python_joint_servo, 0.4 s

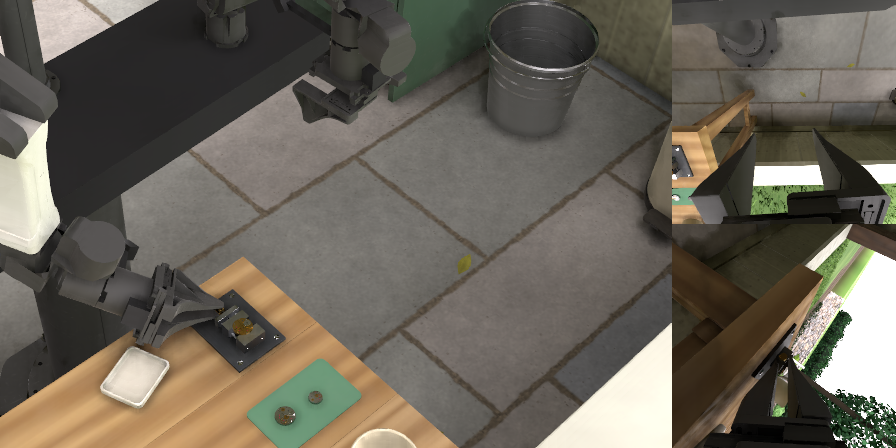R joints 23 35 148 -72 77 60, 422 -66 20, 75 55 -36, 2 54 84, 13. L joints 10 9 107 63 91 12, 326 245 122, 2 1 -100, -3 100 1, 75. Camera 1106 -651 1195, -43 51 -75, 73 68 5
right.servo_j([0.399, 0.618, 2.584, -1.248, 1.350, 1.048])
right.gripper.move(0.013)
left.servo_j([0.182, 0.164, 1.859, 1.099, 1.589, 0.216])
left.gripper.move(0.075)

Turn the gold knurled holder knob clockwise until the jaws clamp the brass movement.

right.servo_j([0.569, 0.374, 2.386, -0.519, 1.708, 0.755])
right.gripper.move(0.020)
